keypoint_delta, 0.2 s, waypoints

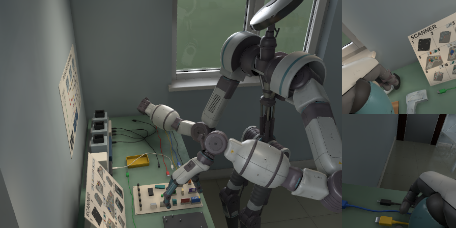R -51 1158 1922, -3 92 40, 100 4 -3, 14, tips 24 35 133, 26 82 135, 9 55 93. L 55 860 912, 0 100 0, 89 0 46, 119, tips 21 14 152, 30 -130 154, 6 -130 154. Base. Camera 1911, 0 49 87, 100 -1 0

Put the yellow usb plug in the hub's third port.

R502512505498500502507500500t500500500i500500500m500500500 L500499499t500500500 B500500500
